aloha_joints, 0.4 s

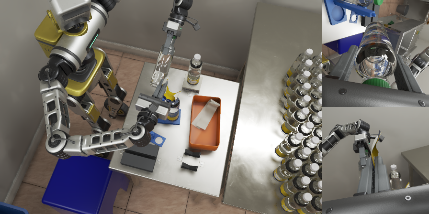R joints 98 56 -81 82 -5 64 -72, 485 -141 446, 0 100 0, 100 0 0, 2. L joints 122 51 -108 105 -31 54 39, 420 65 333, 0 -80 -60, 0 -60 80, 57. Torso joints 481. Base. Camera 678 -643 1393, -16 40 -90, 93 37 0
[2.131, 0.891, -1.877, 1.825, -0.533, 0.943, 0.679, 0.52, 1.716, 0.977, -1.416, 1.439, -0.092, 1.117, -1.262, 0.01, 0.481, 0.000, 0.000, 0.000]

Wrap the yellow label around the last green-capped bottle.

[1.943, 1.014, -1.736, 1.848, -0.338, 0.855, 0.470, 0.43, 1.716, 0.979, -1.416, 1.441, -0.092, 1.116, -1.261, 0.00, 0.481, 0.000, 0.000, 0.000]
